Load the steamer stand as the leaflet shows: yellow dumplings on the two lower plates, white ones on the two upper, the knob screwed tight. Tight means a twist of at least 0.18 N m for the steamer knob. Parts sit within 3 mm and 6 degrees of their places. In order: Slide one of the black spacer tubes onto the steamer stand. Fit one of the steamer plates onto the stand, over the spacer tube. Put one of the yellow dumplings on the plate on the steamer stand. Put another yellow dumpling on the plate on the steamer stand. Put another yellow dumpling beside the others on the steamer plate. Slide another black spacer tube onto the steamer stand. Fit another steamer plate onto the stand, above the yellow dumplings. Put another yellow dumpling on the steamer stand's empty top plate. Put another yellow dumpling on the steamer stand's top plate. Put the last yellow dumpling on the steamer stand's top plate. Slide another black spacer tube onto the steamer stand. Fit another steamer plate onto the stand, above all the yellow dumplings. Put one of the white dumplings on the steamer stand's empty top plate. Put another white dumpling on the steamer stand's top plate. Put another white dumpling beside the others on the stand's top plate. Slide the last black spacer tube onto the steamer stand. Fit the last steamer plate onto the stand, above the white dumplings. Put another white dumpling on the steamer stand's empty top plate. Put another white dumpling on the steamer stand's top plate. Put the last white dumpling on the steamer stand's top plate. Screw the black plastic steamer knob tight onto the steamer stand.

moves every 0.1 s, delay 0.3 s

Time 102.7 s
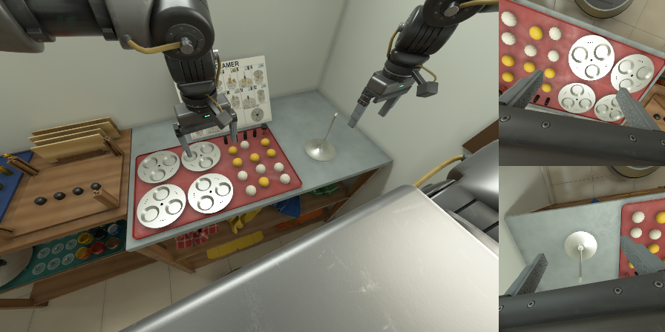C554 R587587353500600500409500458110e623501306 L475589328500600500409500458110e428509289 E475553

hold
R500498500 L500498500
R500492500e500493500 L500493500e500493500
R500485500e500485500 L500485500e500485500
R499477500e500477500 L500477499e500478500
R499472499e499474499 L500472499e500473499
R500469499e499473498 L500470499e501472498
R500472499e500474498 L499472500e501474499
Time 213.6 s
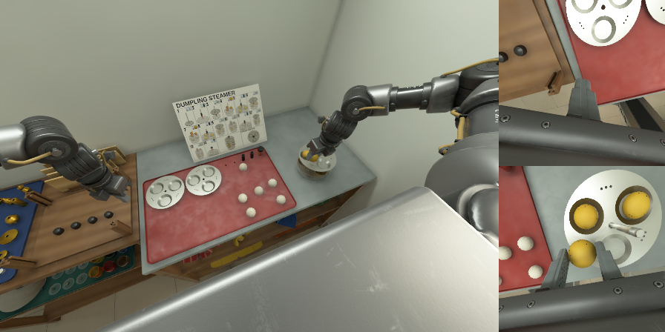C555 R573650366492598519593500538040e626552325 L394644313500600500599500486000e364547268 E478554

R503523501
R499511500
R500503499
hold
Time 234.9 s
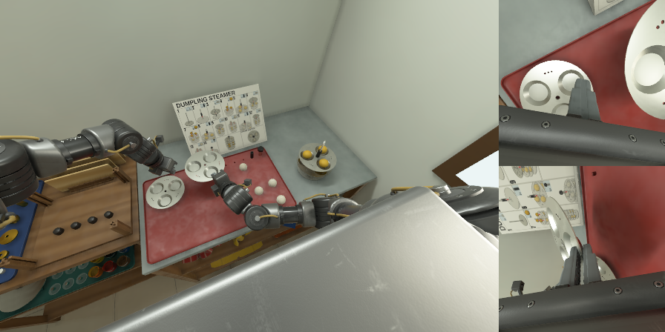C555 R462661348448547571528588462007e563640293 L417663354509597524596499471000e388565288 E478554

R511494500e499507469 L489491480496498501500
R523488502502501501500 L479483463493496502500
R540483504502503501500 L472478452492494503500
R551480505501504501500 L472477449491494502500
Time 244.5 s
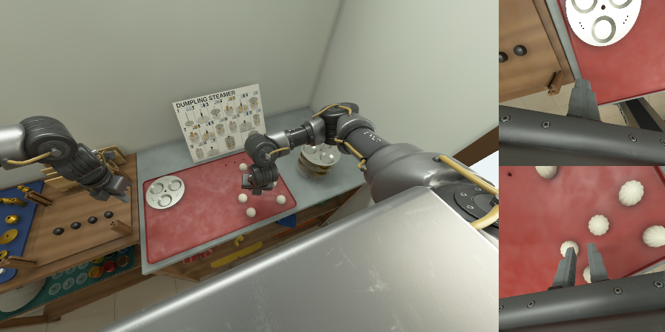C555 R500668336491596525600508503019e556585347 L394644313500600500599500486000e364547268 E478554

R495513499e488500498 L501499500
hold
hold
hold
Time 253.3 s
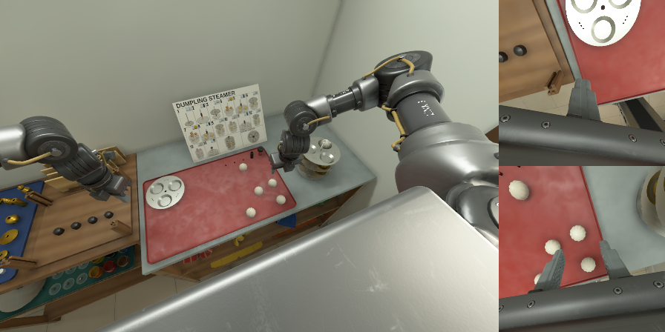C555 R528656348494598520596500528052e583559349 L394644313500600500599500486000e364547268 E478554

R462519456500496500500
R463521457500496500500
R464525459500496500500
R473526469
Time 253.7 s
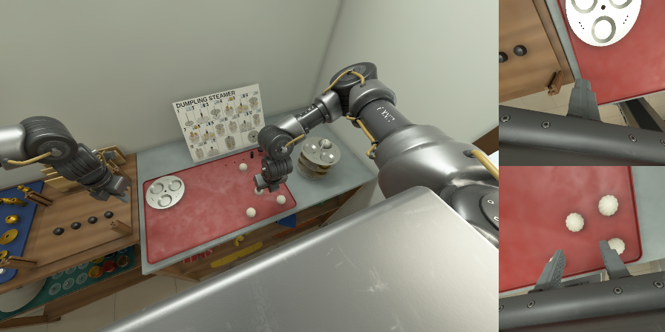C555 R513664331493598520594500534052e560568351 L394644313500600500599500486000e364547268 E478554

R483526481
R494518492
hold
hold
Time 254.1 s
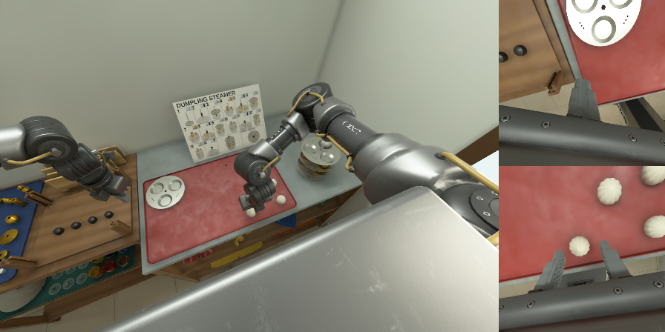C555 R502673319493598520593500537052e543579348 L394645313500600500599500486000e365547268 E478554

R500500500500499500500
hold
R500500500
R501503501
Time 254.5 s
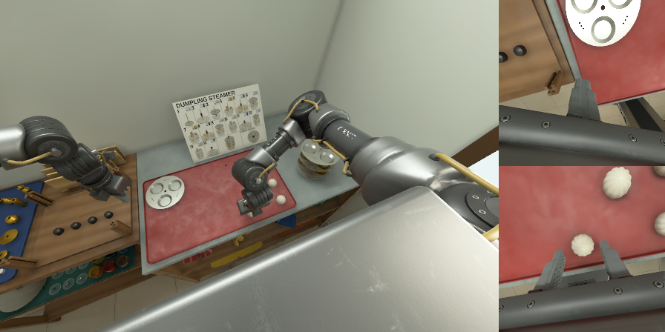C555 R502676318492598520593500537052e542581347 L394644313500600500599500486000e364547268 E478554

R501512501
R500520502e504512497
R499523501
R499519502
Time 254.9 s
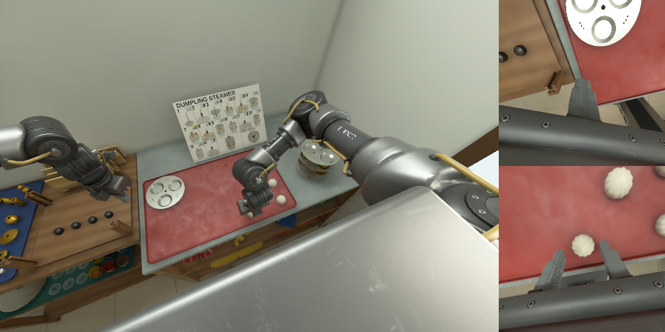C555 R502677318492598520593500537052e543582347 L394644313500600500599500486000e364547268 E478554

R500511500
hold
hold
R500500499500500500483
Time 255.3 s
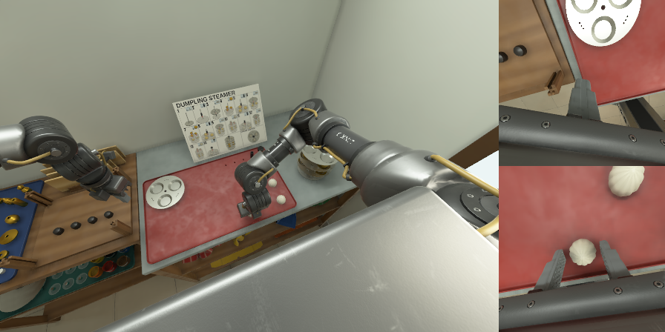C555 R502684319493598520593500537052e544586345 L394644313500600500599500486000e364547268 E478554

hold
hold
hold
R500499500
R500490500500500500495
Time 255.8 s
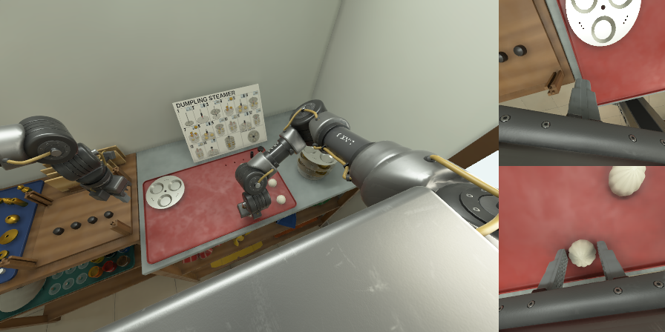C555 R502684319493598520593500537040e544587345 L394644313500600500599500486000e364547268 E478554

R501477501
R507463505
R516457509
R523464513
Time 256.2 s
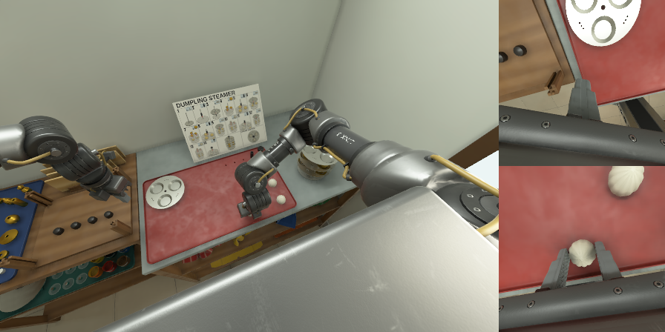C555 R502681319492598520593500538039e544584346 L394644313500600500599500486000e364547268 E478554

R525478514
R518491511
hold
hold
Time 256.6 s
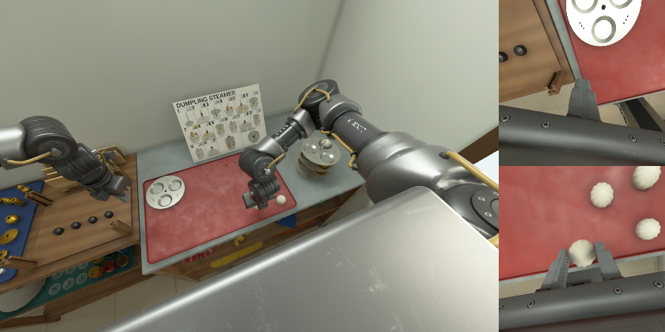C555 R510667324492598520593500537039e551573350 L394644313500600500599500486000e364547268 E478554

R499500499
R500500499
hold
hold
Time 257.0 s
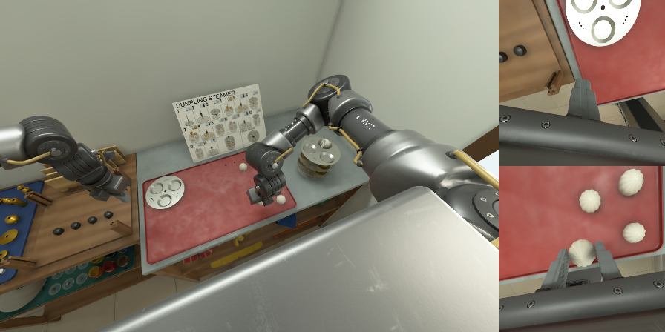C555 R511667324493598520593500537039e554572350 L394644313500600500599500486000e364547268 E478554

R502501500
hold
hold
hold
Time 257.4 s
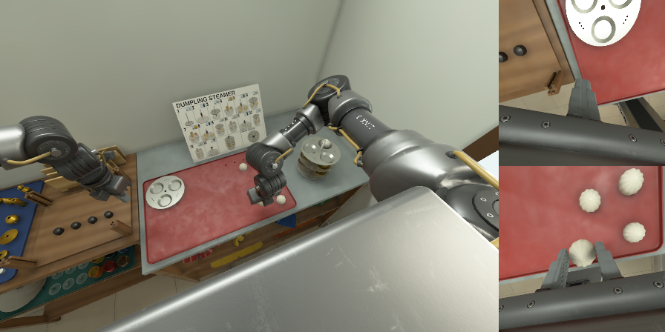C555 R511667324493598519593500538039e554573350 L394644313500600500599500486000e364547268 E478554

hold
R509496506e513494502
R520492512e528488503
R534486520e550482502
R543483524e564479499
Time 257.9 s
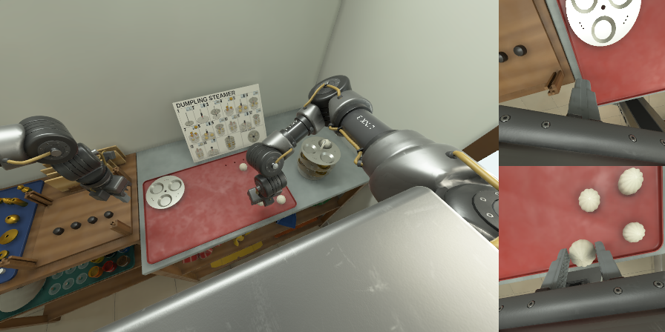C555 R512667325493598520593499537039e556572351 L394644313500600500599500486000e364547268 E478554

R548480528e574478493
R549480529e575478487
R549480528e572478481
R548480528e568479476
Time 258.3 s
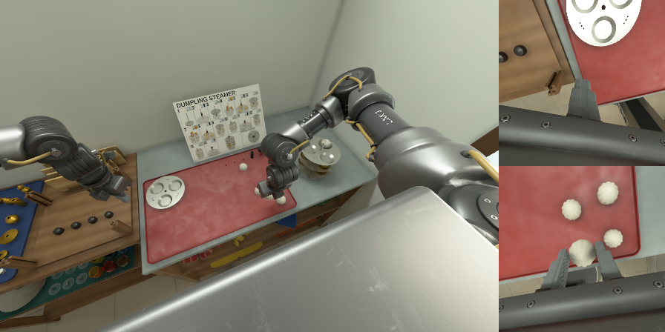C555 R526661333492598520593500538039e577565350 L394644313500600500599500486000e364547268 E478554

R549480529e564481471
R549480529e561484468
R549480529e554486466
R549480529e548488465
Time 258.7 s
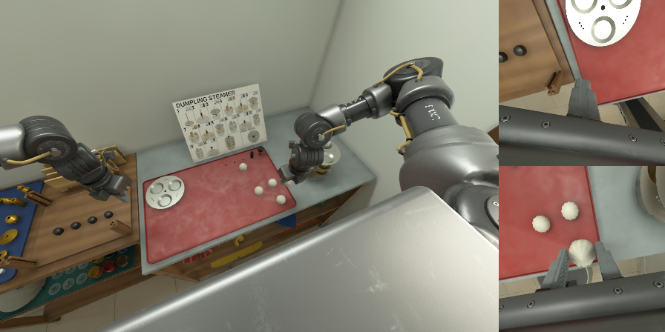C555 R545653344493598519593500538039e604557341 L394644313500600500599500486000e364547268 E478554

R549480529e541489466 Le501501500
R549481528500500500500e535492467
R549482528e530495469
R547485528e524496474
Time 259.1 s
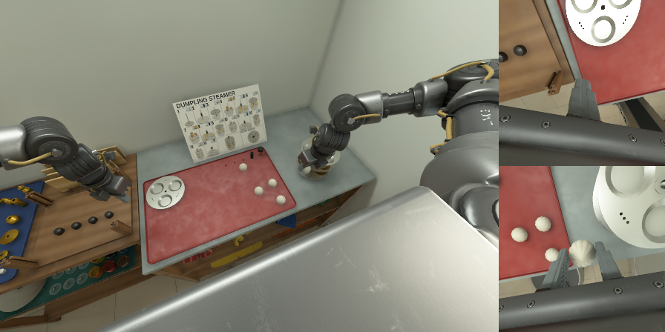C555 R563648355492598519593500538039e622554328 L394646313500600500599500486000e364549268 E478554

R536504522
R522523513
R510530506
R503522502
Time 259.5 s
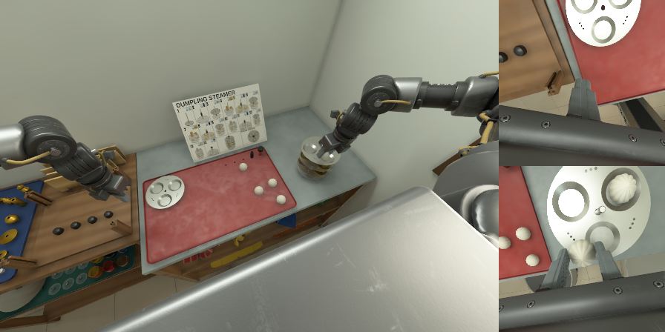C555 R579641365492598519593500538039e632551319 L394644313500600500599500486000e364547268 E478554

R500511500
hold
hold
hold
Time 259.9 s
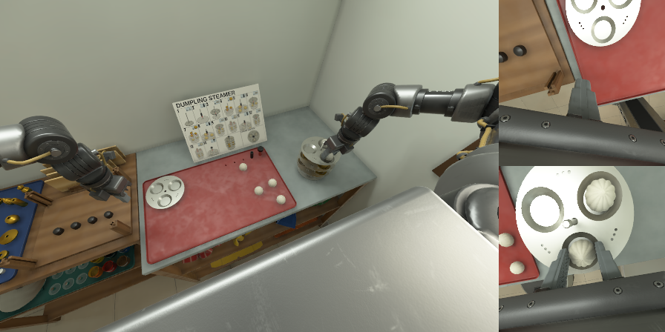C555 R583650367492598519593500537039e631554319 L394644313500600500599500486000e364548267 E478554

hold
hold
hold
R498499500
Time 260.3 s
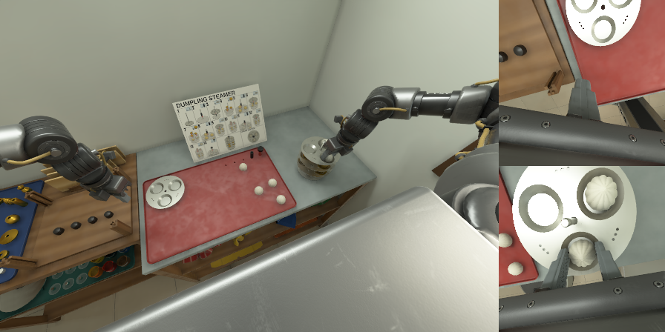C555 R583650367492598519593500537039e631554320 L394644313500600500599500486000e364548268 E478554

hold
R498499500
hold
hold
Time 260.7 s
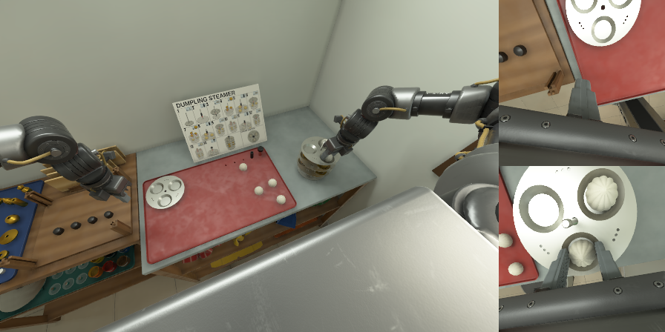C555 R583650367492598519593500537039e631554320 L394644313500600500599500486000e364548268 E478554

hold
R500500499
R501500499
hold
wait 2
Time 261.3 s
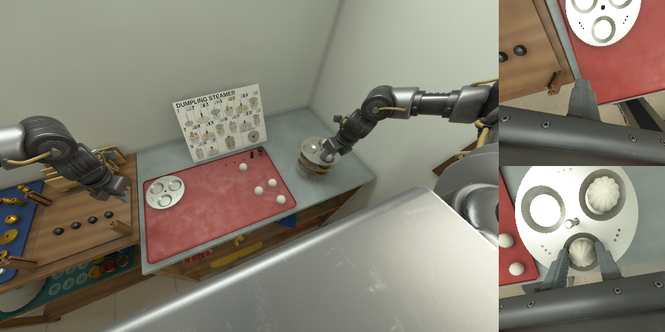C555 R583650367492598519593500538039e631554320 L394644313500600500599500486000e364548268 E478554

hold
R500500499500500500515
R500500499500500500513
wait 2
R499497500
R499486500
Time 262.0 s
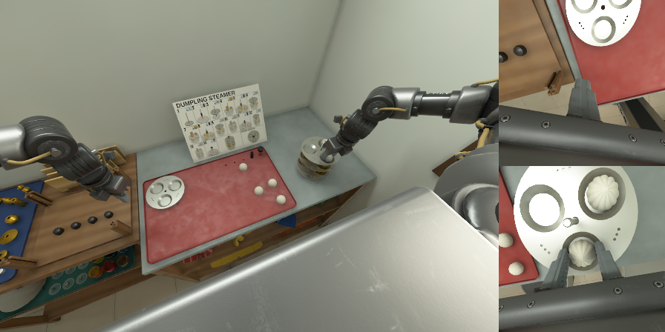C555 R583650367492598519593500537052e631554320 L394644313500600500599500486000e364548268 E478554

R495475501
R477478503500499500500
R457489505500497500500
R441501507500495500500e461496538
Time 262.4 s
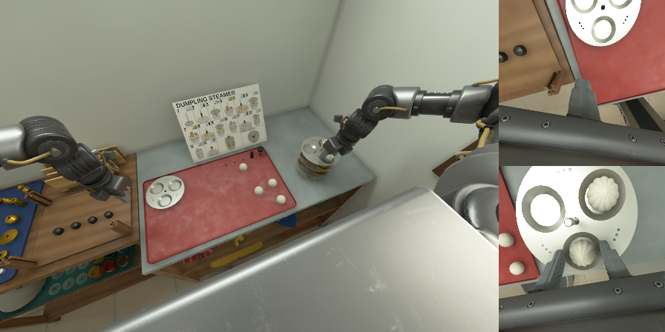C555 R583647366492598519593500538052e631553319 L394644313500600500599500486000e364548268 E478554

R438506508500495500500e455497541
R437509508500495500500
R439510507500495500500
R440511506500495500500
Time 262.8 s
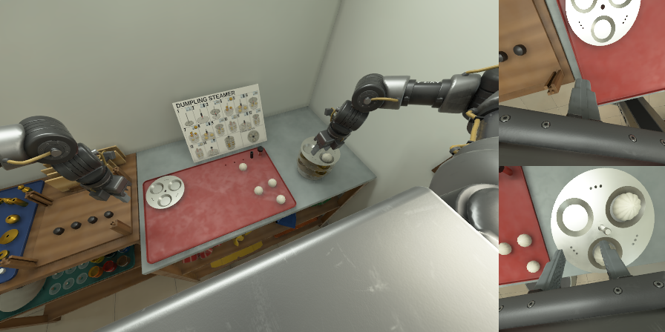C555 R563644369491598519591500542052e619551331 L394644313500600500599500486000e364548268 E478554

R439514506500495500500
R439517507500495500500
R440520507500495500500e445513521
R442523507500495501500e443513517
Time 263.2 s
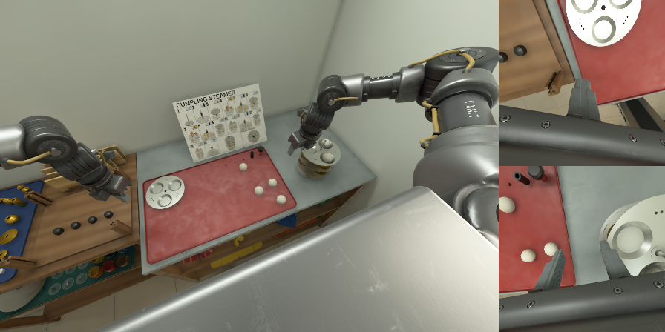C555 R543648371491598518588500547052e599553344 L394644313500600500599500486000e364547268 E478554

R443525506501495501500e444516513
R444526506501495500500
R444526506501495500500
R445528507500495500500
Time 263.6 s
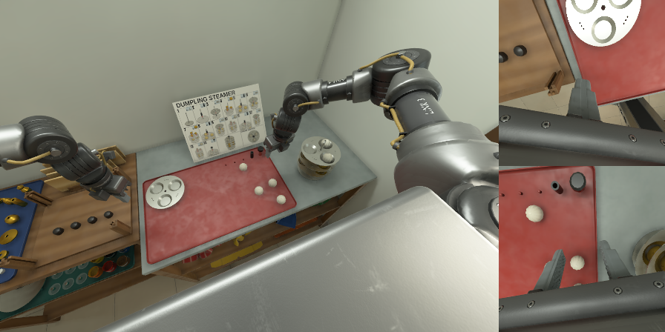C555 R518657374489598517584500554052e578558351 L394644313500600500599500486000e364548268 E478554

R450531506500496501500
R464531504500497501500
R480528502
R493518501501499500500
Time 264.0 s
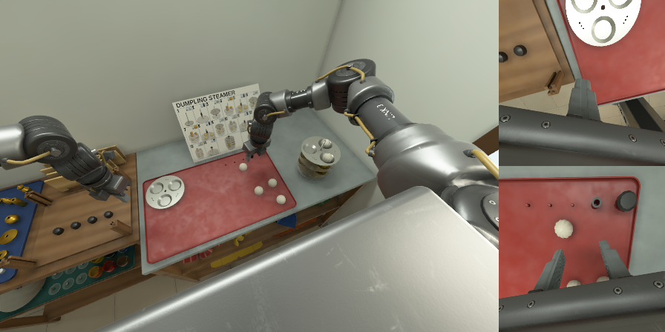C555 R497668376488598516581500559052e556567351 L394644313500600500599500486000e364547268 E478554

hold
hold
hold
hold
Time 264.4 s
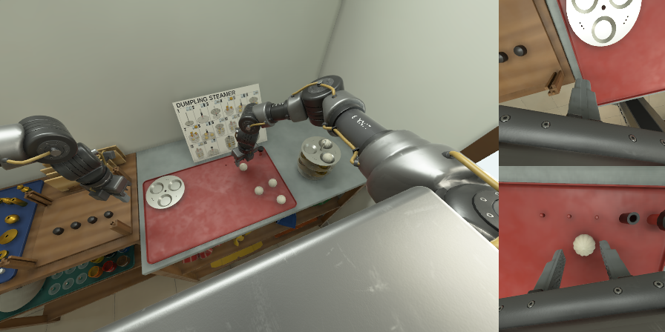C555 R492675377488598516580500560052e549573350 L394644313500600500599500486000e364547268 E478554

R500509501
R501518502
R501524501
R501521501
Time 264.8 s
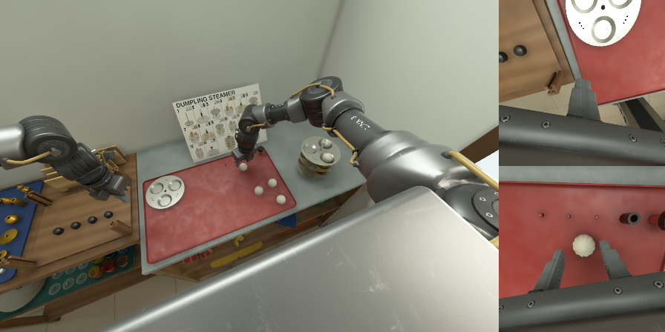C555 R492676377487598517580500560052e549573350 L394644313500600500599500486000e364547268 E478554

R500514501
hold
hold
hold
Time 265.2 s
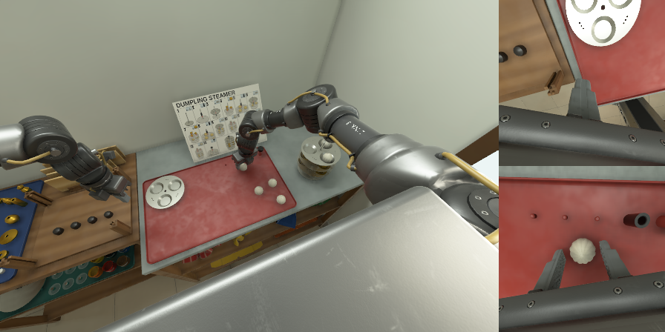C555 R492683378488598516580500560052e547579348 L394644313500600500599500486000e364547268 E478554

hold
hold
R500500500500500500483
hold
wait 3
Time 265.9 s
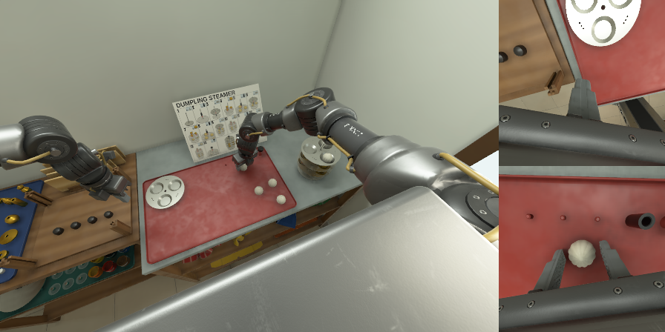C555 R492684378488598517580500560052e547579348 L394644313500600500599500486000e364547268 E478554

hold
R500492499500500500495
R500479499
R506465500
R518457500
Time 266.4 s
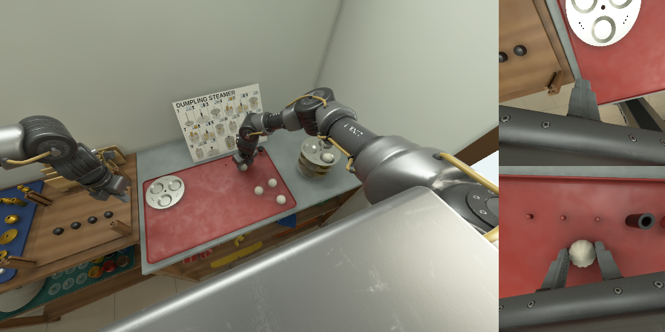C555 R492684378488598517580500560039e547579348 L394644313500600500599500486000e364547268 E478554

R527459501
R530471501e532475505
R524485500
R513494500
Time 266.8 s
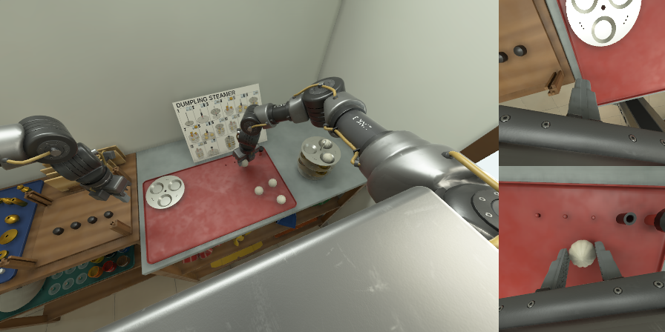C555 R496671378487598517580500560039e556569351 L394644313500600500599500486000e364547268 E478554

hold
R500500500
hold
hold
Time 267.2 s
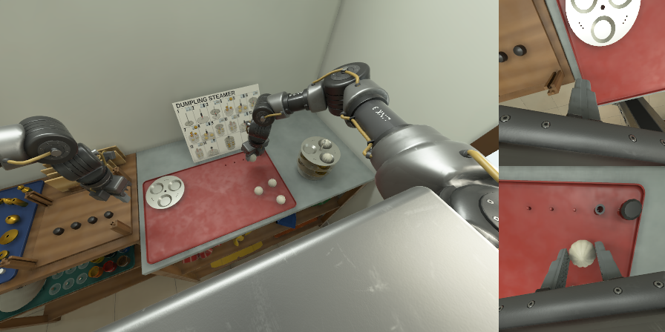C555 R503666378487598517580500560039e562565352 L394644313500600500599500486000e364548268 E478554

hold
R501500500
R501500500
hold
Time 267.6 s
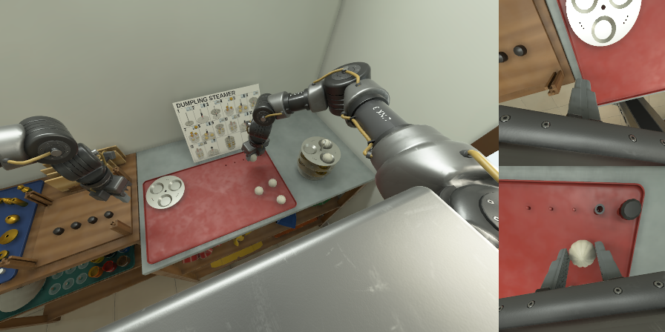C555 R503666378488598517580500560039e562565352 L394644313500600500599500486000e364548268 E478554

hold
hold
R511495499
R523490500
